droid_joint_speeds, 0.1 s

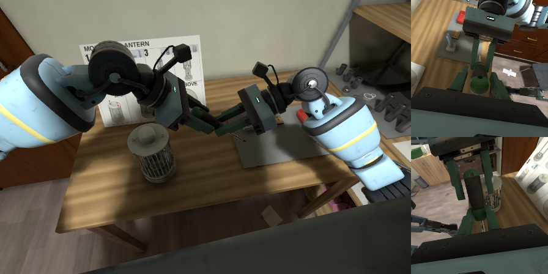R joints 55 37 -24 111 -82 76 -45, 461 -110 993, 2 89 -45, 100 -2 0, 27. L joints 99 23 -72 102 -88 61 -18, 463 -77 1023, -2 -71 -70, -100 3 0, 50. Torso joints 434. Base. Head -12 52. Camera 172 -16 1338, 60 -13 -79, -21 -98 0

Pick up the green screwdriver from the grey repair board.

[0.00, 0.00, 0.00, 0.00, 0.00, 0.00, 0.00, 0.81, -0.01, -0.05, -0.02, -0.04, -0.01, -0.01, 0.00, 0.55, 0.000, 0.000, 0.000, 0.00, 0.00, 0.00]
